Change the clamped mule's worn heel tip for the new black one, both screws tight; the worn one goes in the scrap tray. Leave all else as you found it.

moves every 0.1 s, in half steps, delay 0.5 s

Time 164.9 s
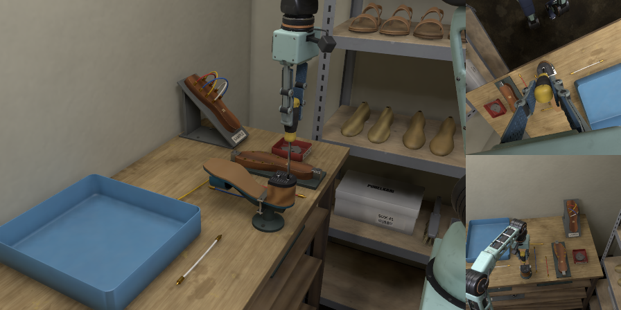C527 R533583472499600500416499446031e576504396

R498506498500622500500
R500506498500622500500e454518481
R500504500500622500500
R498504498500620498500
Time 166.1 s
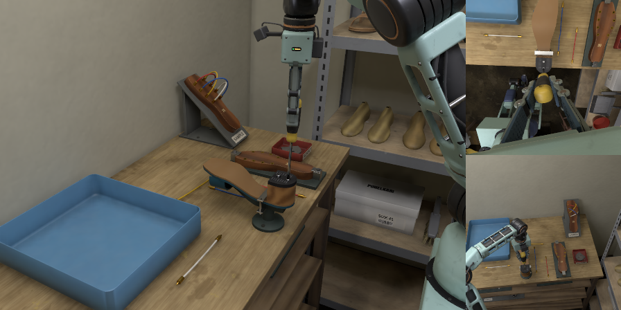C527 R533583472499600500529500596031e553514386

R500488500500492500500
R500490500500452500500e520488504
R500496500500406500500
R500500502500384500500
R500500502500382500500
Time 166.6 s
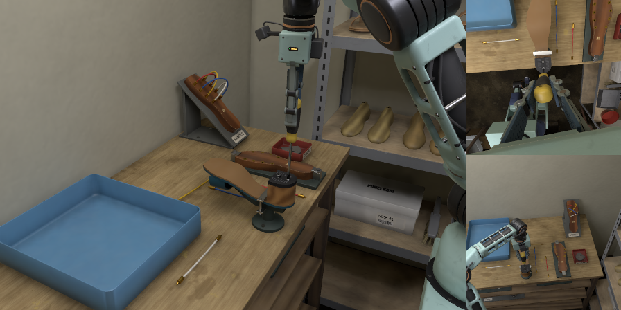C527 R533583472500600500529500596031e552514386

R500500500500380500500
R498500500498380500500
R498500500498382500500e530488517
R498500500500382500500
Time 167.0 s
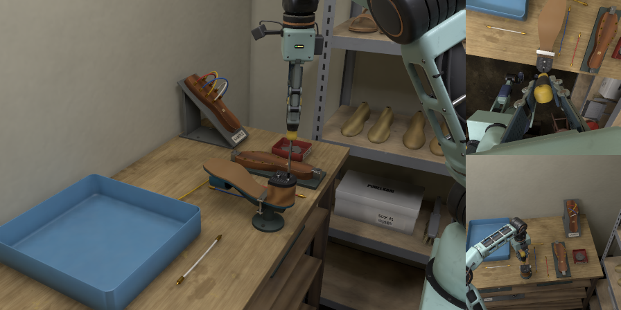C527 R533582472500600500472500596031e560510389

R500500500500380500500
R500500500498380500500
R498500500498380500500
R498500500500380500500
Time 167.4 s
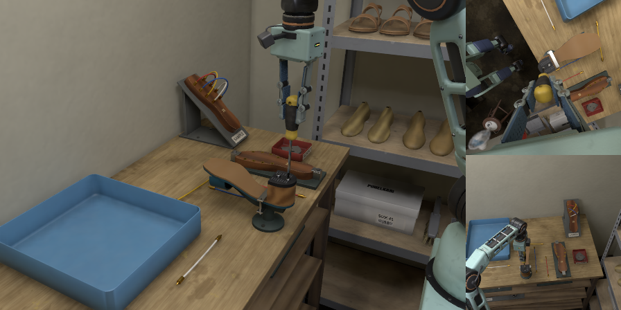C527 R532582472500600500408500538031e570506393

R500500500500382502500e512498504
R500500498498382500500
R500500498498380500500
R500500500500380500500
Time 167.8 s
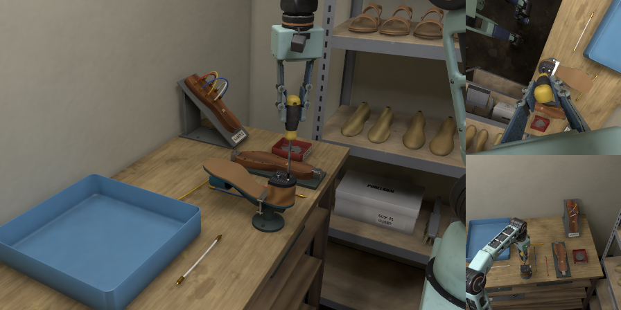C527 R532582472500600500408500461031e575504396

R500500500500380500500
R500500498500380500500
R500500500500380500500
R500500500500378500500
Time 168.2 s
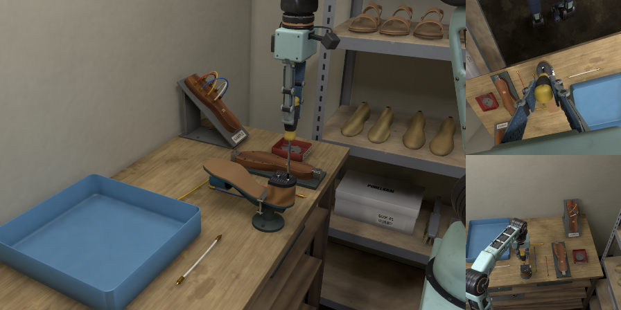C527 R532582472500600500472500404031e578504398

R500500500500380500500
R502500498498390500500
R502500500498430500500
hold
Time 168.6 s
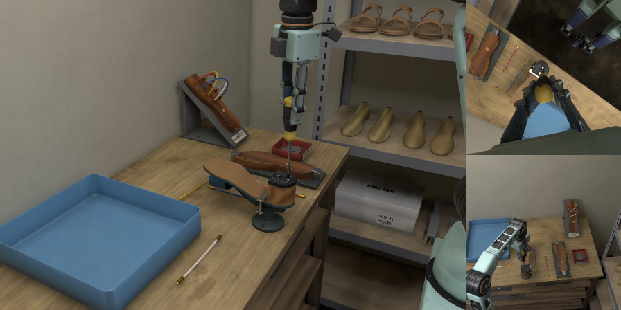C527 R532582472500600500558500419031e580503399

R498500500500496500500
hold
hold
R500506498
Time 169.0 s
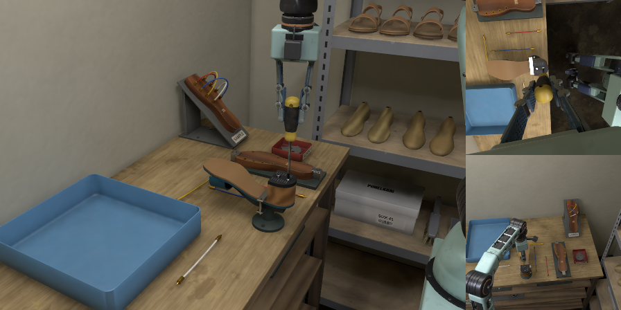C527 R532583471500600500599500488031e582503400

R500510498500508500500
R500508498500550500500e492500494
R500506500500594500500e488502494
R500506500500616500500
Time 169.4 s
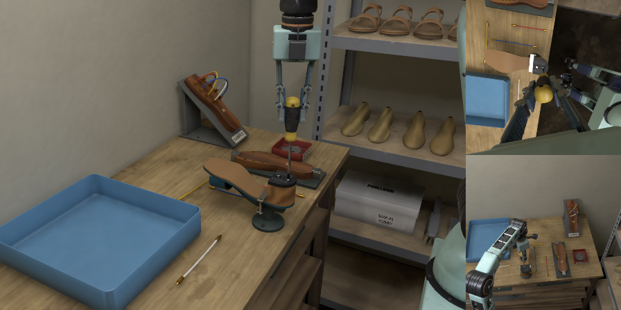C527 R532583472500600500600500493031e582503400

R500506500500620500500
R500506500500622500500
R500506500500622500500
R500506500500622500500
